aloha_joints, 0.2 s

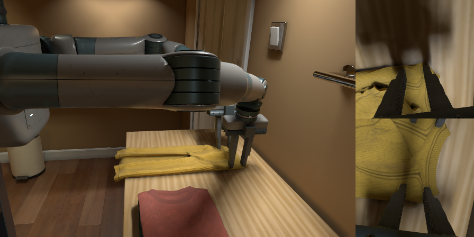R joints 93 16 -106 68 -76 71 -41, 728 -55 797, 0 13 -99, 100 1 0, 31. L joints 94 18 -107 70 104 -70 -41, 728 77 797, 0 -14 -99, 100 0 0, 32. Torso joints 593. Base. Camera 394 -762 1215, 17 93 -34, 99 -17 3
[1.640, 0.317, -1.864, 1.216, 1.819, -1.230, -0.723, 0.25, 1.632, 0.273, -1.849, 1.186, -1.330, 1.247, -0.716, 0.24, 0.593, 0.000, 0.000, 0.000]

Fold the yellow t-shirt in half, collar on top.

[1.637, 0.321, -1.866, 1.229, 1.815, -1.224, -0.714, 0.22, 1.629, 0.279, -1.852, 1.202, -1.334, 1.240, -0.706, 0.21, 0.593, 0.000, 0.000, 0.000]
